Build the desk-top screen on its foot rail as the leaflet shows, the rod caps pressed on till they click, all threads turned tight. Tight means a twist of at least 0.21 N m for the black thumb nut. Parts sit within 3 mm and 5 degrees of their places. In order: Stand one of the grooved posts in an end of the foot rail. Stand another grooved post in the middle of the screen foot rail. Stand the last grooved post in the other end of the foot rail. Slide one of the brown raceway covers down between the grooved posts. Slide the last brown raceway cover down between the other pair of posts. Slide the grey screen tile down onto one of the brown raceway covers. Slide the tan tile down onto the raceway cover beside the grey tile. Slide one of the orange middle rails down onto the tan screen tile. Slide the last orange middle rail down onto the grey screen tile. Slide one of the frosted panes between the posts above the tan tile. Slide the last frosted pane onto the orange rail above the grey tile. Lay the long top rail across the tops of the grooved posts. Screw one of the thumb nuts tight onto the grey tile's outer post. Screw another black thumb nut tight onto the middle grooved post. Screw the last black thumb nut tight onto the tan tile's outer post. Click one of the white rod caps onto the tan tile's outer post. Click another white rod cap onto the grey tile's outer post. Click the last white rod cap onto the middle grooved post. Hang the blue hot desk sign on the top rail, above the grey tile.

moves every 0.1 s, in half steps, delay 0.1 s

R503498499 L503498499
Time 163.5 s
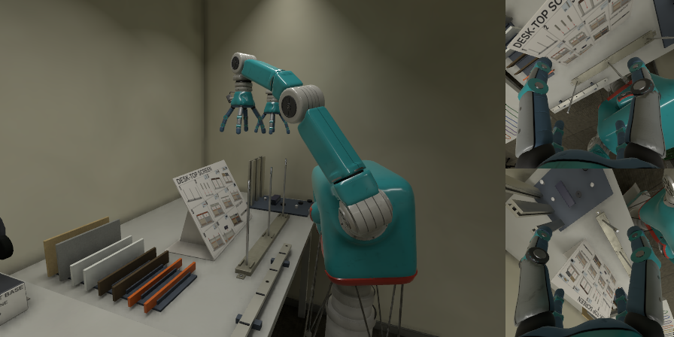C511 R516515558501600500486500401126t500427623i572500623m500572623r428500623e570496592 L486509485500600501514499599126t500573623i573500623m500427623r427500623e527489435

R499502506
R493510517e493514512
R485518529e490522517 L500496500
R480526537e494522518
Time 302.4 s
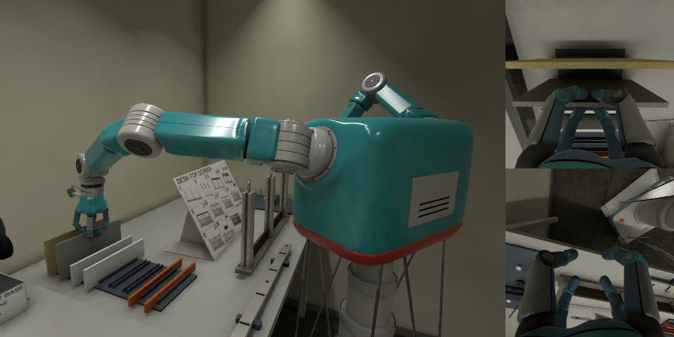C511 R573580523500600500424500435049t500469623i532500623m500531623r469500623e615468526 L374588440487599505461490591011t500513622i513500622m500488622r488500622e436508398

Lt500495498i494500497m500507496r506500497
Lt500501500i501500500m500499500r499500500
Lt500502500i502500500m500498500r498500500
Lt500504500i503500500m500497500r497500500
Lt500504500i504500500m500496500r496500500
Lt500509500i509500500m500490500r491500500
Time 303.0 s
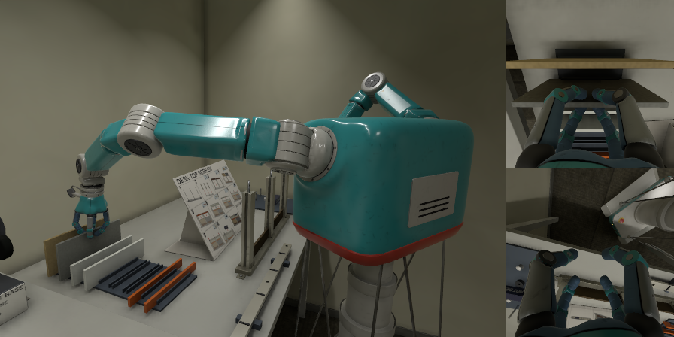C511 R573580523500600500424500435049t500469623i532500623m500531623r469500623e615468526 L374588440487599505461490591015t500515623i515500622m500486623r486500622e436508398

Lt500509500i510500501m500489500r490500501
hold
Lm500495501r495500501
Lt500502501
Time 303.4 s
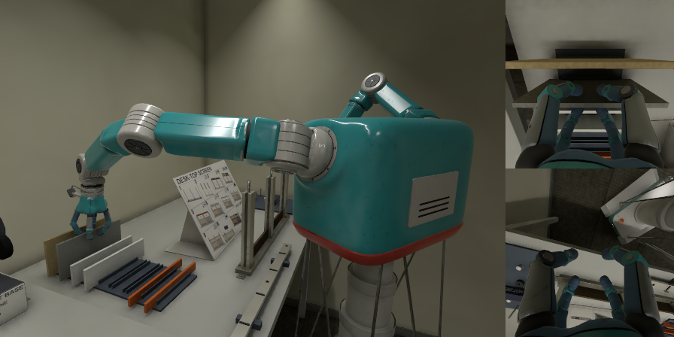C511 R573580523500600500424500435049t500469623i532500623m500531623r469500623e615468526 L374588440487599505461490591034t500524623i524500622m500476622r477500622e436508398

hold
hold
L503486499
L504474498e499482497
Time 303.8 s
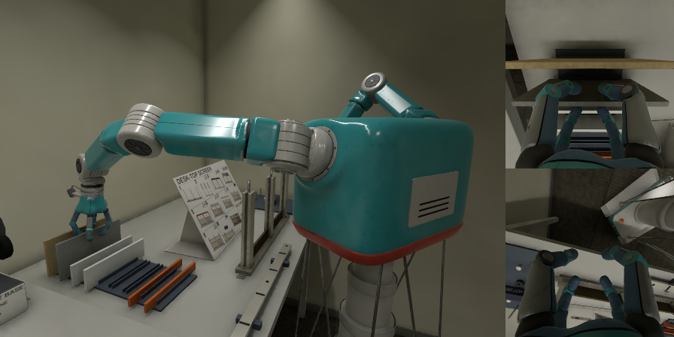C511 R573580523500600500424500435049t500469623i532500623m500531623r469500623e615468526 L374588440487599505461490591039t500526623i525500623m500474623r475500623e436508398

L505462496e501472494
L506456497
L506460497
L506468497
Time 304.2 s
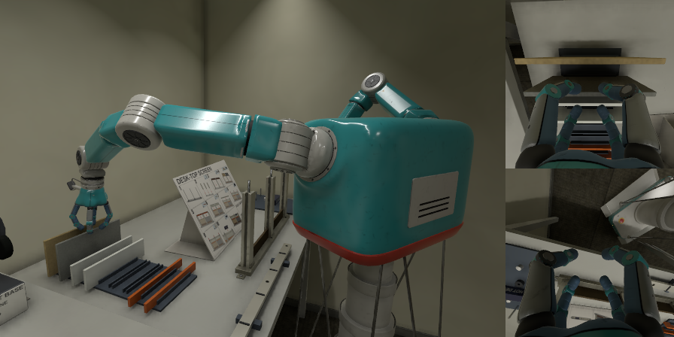C511 R573580524500600500424500435049t500469623i532500623m500531623r469500623e616468526 L375581440487599505461490591039t500526623i525500623m500474623r475500623e436502396

L504482498
hold
hold
L501486498t500501500i502500501m500499500r498500501
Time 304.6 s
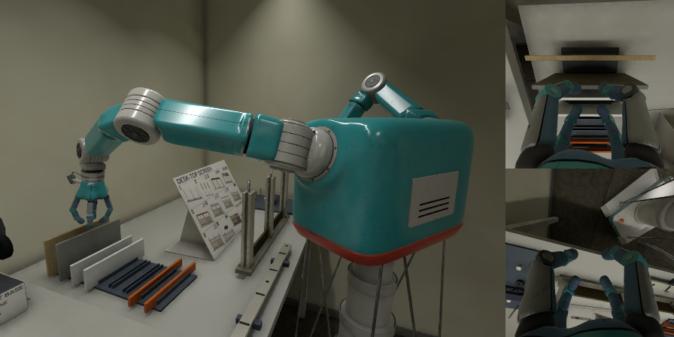C511 R573580523500600500424500435049t500469623i532500623m500531623r469500623e616468526 L376577440487599505461490591039t500526623i525500623m500474623r475500623e437500395

L503476499r498500501
L503480499i501500500r498500500
hold
hold
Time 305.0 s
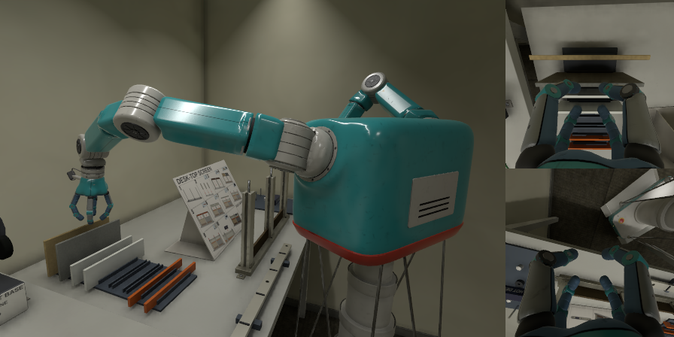C511 R573580523500600500424500435049t500469623i532500623m500531623r469500623e616468526 L376574440487599505461490591040t500527624i527500623m500473623r473500624e437499394

hold
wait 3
L498516499
L496536500
L495544501500498500500
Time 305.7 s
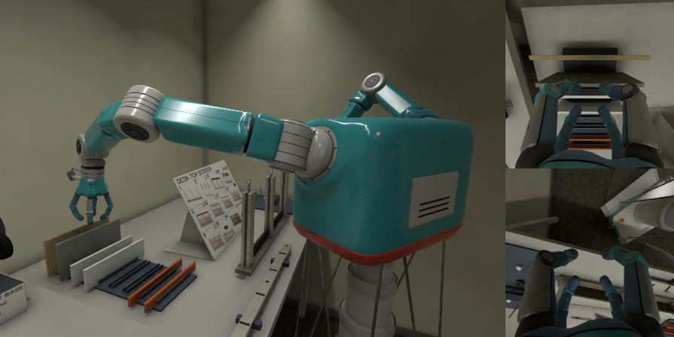C511 R573580523500600500424500435049t500469623i532500623m500531623r469500623e616468526 L376576440487599505461490591040t500527624i527500623m500473623r473500623e437499395

L495540501
L497530501500500500500
L498522499
L498518499
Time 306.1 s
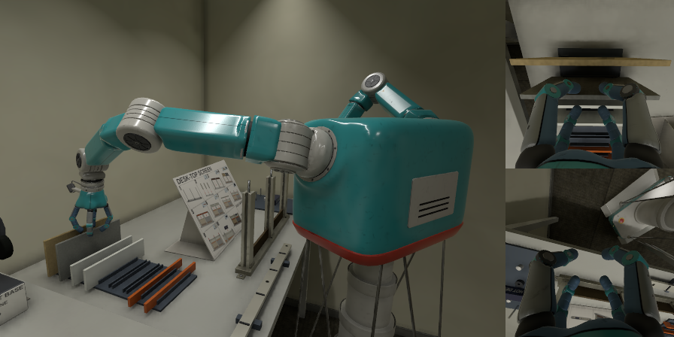C511 R573580523500600500424500435049t500469623i532500623m500531623r469500623e616468526 L375585440487599505460491591040t500527624i527500623m500473623r473500623e436505398

L498512499
hold
hold
hold
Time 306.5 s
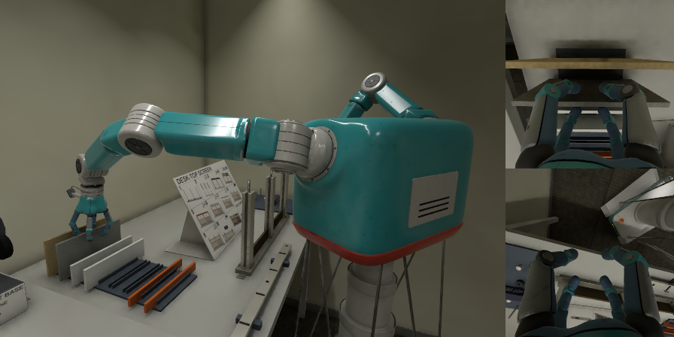C511 R573580523500600500424500435049t500469623i532500623m500531623r469500623e616468526 L374588440487599505460491591040t500527624i527500623m500473623r473500623e436508399

hold
Lt500495500i496500500m500505500r504500500
Lt500487500i489500500m500513500r512500500
Li489500500r512500500
Lt500497499i496500499m500505498r504500499
Lt500491495i487500494m500514493r513500494
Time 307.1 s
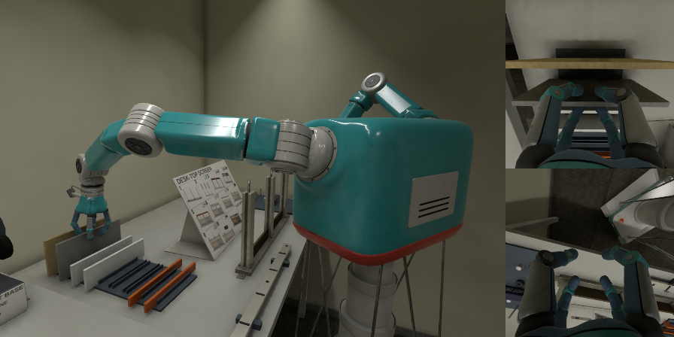C511 R573580523500600500424500435049t500469623i532500623m500531623r469500623e616468526 L374588440487599505460491591022t500517624i519500623m500482624r481500624e436508399

Lt500498499i498500499m500503499r503500499
Lt500491497i490500496m500511496r511500496
Lt500487494i483500491m500519490r517500491
Lt500483490i477500485m500524484r523500485
